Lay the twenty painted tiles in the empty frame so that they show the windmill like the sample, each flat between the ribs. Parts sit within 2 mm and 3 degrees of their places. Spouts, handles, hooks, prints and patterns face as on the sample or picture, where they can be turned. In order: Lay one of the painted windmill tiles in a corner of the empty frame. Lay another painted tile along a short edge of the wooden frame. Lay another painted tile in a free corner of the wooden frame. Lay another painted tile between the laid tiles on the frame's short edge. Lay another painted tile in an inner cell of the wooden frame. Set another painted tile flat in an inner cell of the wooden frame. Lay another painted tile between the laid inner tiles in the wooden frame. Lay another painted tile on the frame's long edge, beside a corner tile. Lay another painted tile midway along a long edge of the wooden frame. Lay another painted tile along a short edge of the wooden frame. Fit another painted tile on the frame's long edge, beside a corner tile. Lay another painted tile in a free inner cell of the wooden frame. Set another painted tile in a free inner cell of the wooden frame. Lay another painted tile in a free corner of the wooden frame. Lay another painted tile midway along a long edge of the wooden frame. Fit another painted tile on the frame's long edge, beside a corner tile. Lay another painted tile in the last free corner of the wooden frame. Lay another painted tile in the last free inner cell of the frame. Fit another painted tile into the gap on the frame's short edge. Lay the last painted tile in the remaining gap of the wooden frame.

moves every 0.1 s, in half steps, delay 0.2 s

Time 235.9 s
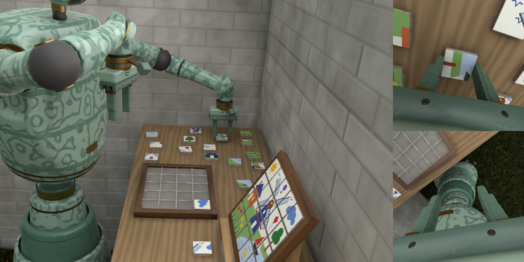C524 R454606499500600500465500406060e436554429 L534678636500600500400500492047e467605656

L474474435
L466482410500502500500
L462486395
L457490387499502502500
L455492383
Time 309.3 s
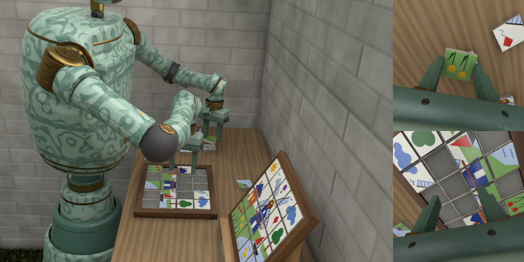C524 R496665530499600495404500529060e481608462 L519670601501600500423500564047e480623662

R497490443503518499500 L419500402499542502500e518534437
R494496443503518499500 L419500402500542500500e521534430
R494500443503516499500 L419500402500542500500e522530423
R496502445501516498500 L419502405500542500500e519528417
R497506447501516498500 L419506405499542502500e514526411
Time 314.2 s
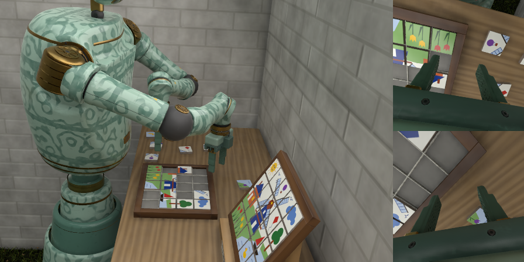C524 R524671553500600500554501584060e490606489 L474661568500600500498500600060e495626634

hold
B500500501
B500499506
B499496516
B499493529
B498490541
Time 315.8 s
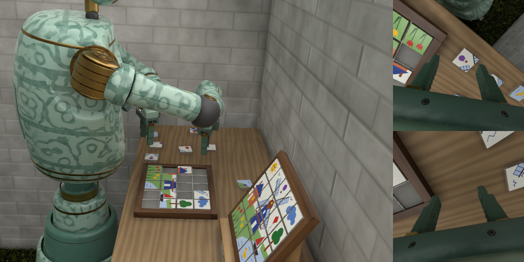C524 R512671590500600500509500600060e511606519 L461661580500600500452500588060e446626648

B498485561
B498488552
B498490542
B499493531
B499496518
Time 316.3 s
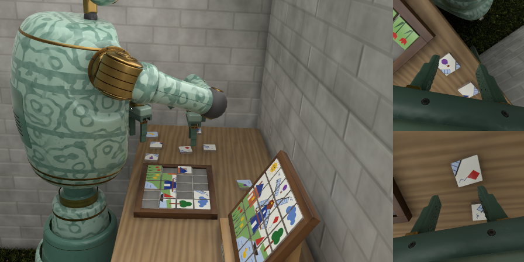C524 R501671604500600500486500599060e516606534 L453661583500600500433500575060e424626647

hold
hold
hold
hold
R497510501
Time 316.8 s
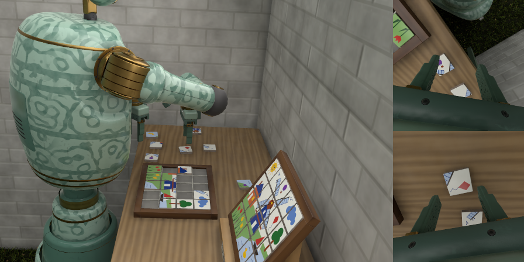C524 R498671607500600500482500598060e516606537 L451661583500600500430500572060e421626646

R493520500
R493528500 L499498502
R494530501 L498498503500502500500
R496530499 L497498508500504500500
R497526501 L496498509500504500500
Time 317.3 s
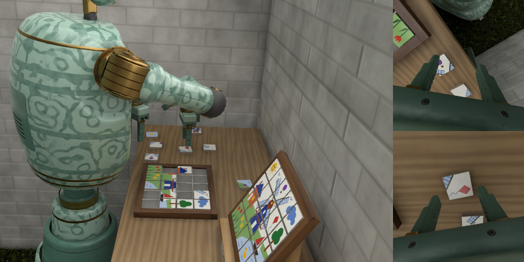C524 R497676607500600500482500598060e514609537 L451661584500600500430500572060e421626646

R498520499 L495496511500506500500
R498516499 L494496513500508500500
R500510500 L494496516500508500500
R500506500 L495498518500508500500
R500502500 L497498519500508500500
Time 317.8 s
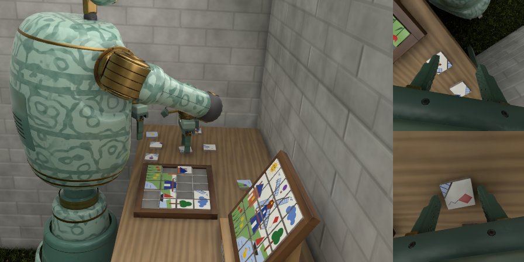C524 R496682607500600500482500598060e512611537 L450661586500600500434500575060e419625648

R500500500500498500484 L496500521500510500500
L496500521501512498500
R498498499 L496502521501512498500
R498486499 L499502523500512500500
R499472497500502500495 L499504523500512500500
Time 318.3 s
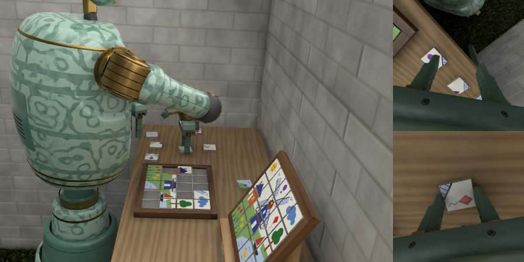C524 R496682607500600500481500598047e512612537 L449660592500600500442500581060e411625651

R501462491500506500500 L502506523500514500500e469510499
R499458483500510500500 L502508523500516500500
R499464461500522500500 L505510525500516500500
R501472438500534500500 L507510526501516498500
R502480415499548502500 L508512524501516498500
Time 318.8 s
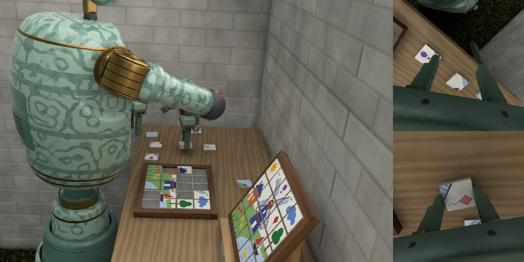C524 R496676605500600500485500599047e515608535 L449662598500600500451500587060e405626651

R500486399499556502500 L511512524501516498500
R501492390499562502500 L513514523500516500500
R501496387497564501500 L514514522500518500500
R501496387497564501500 L520514521501518498500
R500498389497562501500 L521514519501518498500
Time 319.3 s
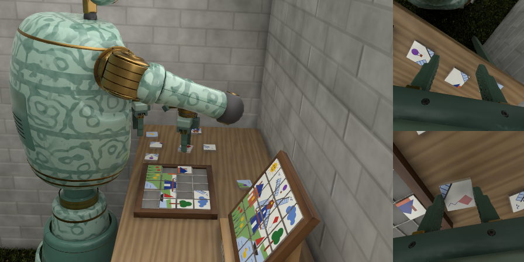C524 R497670581500600501533499594047e529604512 L452666605500600499466500594060e399629651

R500500389499562502500 L524514518500518500500e502516487
R500502389499564502500 L527514518500518500500
R501504387497564501500 L528516516501518498500
R501506387497564501500 L530516516501518498500
R500508392499564502500 L533516512501518498500
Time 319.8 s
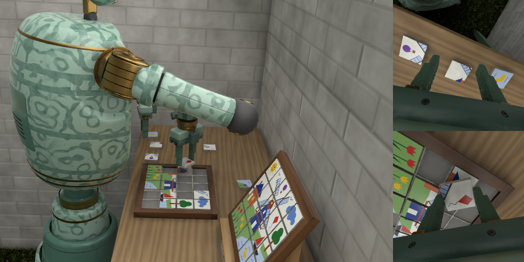C524 R497670555500600501575499566047e533601492 L457669610500600499481501598060e399632648

R500510396500560500500 L532516509500518500500
R501512409498552499500 L531514508500514500500
R499512425497542501500 L524512507501510498500
R500510450499528502500 L517508504501508498500
R500506471500516500500 L509504501
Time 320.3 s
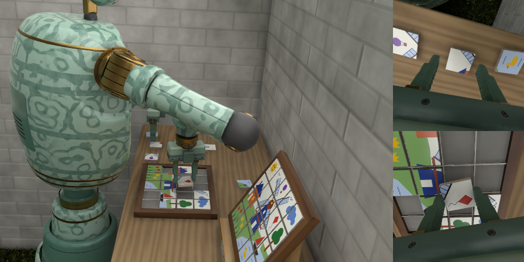C524 R498673528500600501598500517047e528599463 L466674613499600499496501600060e403634644

R501502488
R499500497500502500500
hold
hold
R502504501 L498510503
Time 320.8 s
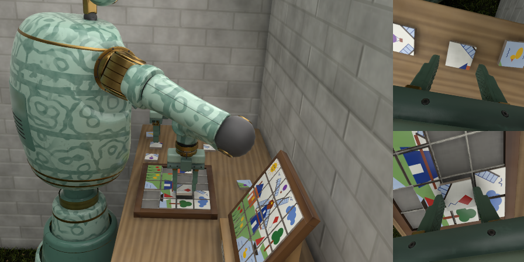C524 R498674520500600500600500503047e525598455 L468675614500600500500500600060e404635643

R503510499 L495520504e486514486
R503514499499502497500 L495526504e483518482
R501514498 L497524501
R500512500 L500522500
R500508500 L500516500
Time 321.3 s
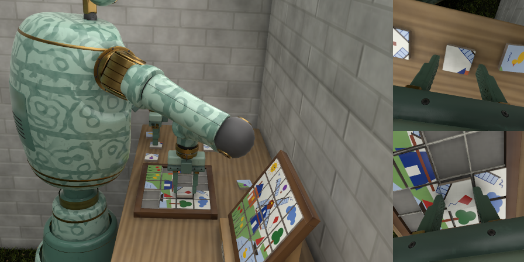C524 R499677520501600500600499502047e525599456 L467679614500600500500500600060e402637641

R500504500 L500510500
R500502500 L500506500
hold
R497500501500500500513 L500500500500500500484
hold
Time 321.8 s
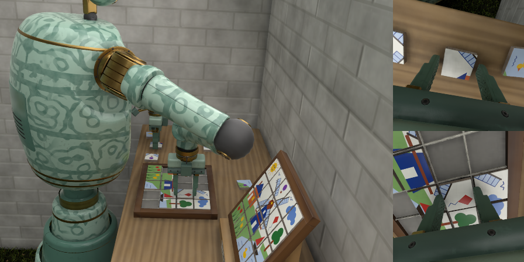C524 R499678520501600500600499502047e524600456 L468683614500600500500500600060e401639639

hold
R500500500
L498498499
R500494500 L498486499501500498495
R502490501 L498472499
R506486502502504501500 L501462496500496500500
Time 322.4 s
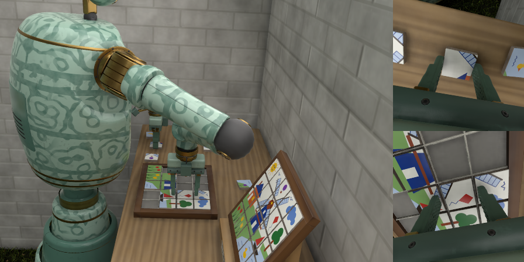C524 R499678520501600500600499502060e524600456 L467682614500600500500500600047e401639639

R513484506502508501500 L506460487499490502500
R530482516503520499500 L514464468499480502500
R550482526504534498500 L521472451500468500500
R569484534506546499500 L529480435500456500500e563496482
R582486540506552499500 L535484422499448502500e570498470
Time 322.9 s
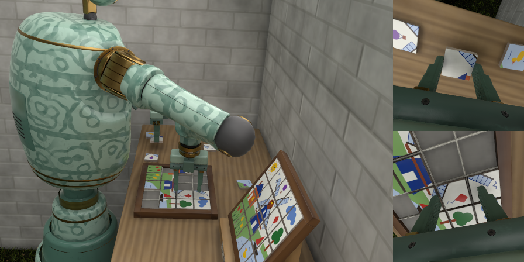C524 R502675522501600501600499495060e525597456 L469674611500600500492500600047e406635642

R587490543507556497500 L538490415499444502500e575496463
R588492544508558496500 L538492415500442500500e573494460
R590496546508560496500 L539496413498442499500e569496455
R590496546506560494500 L539496413498442499500e566496448
R590498546506558494500 L538498415500442500500e561494442
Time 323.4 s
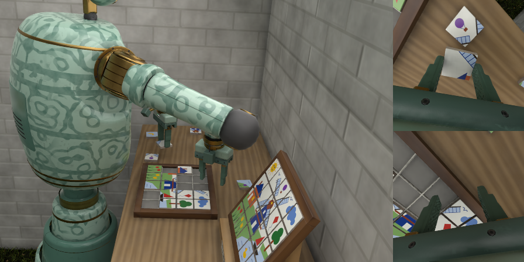C524 R523672532504600505586499450060e528595460 L478671591500600501449499586047e424634635

R590498546504558493500 L538498415500442500500e557494437
R588502544504558493500 L538502415498442499500e550494432
R588504544504558491500 L538504415498442499500e546496427
R588506544504558491500 L538506415498442499500e539494423
R585508542503556492500 L537508416498444499500e533494421
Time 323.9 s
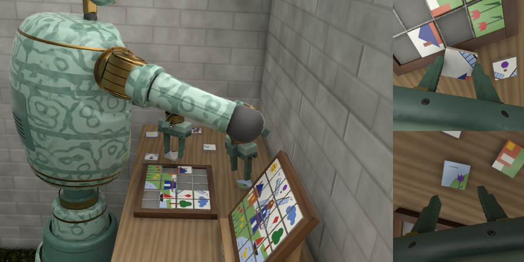C524 R549672545512599506543500410060e532596474 L489671567500600500410499544047e442632615

R575510538501548491500 L532510427498452499500e524494427
R562512529500540493500 L524512442498460499500e516496441
R540510519501526496500 L516510462499472497500e508498460
R521506512501514496500 L510506478499484497500
R508502506499506497500
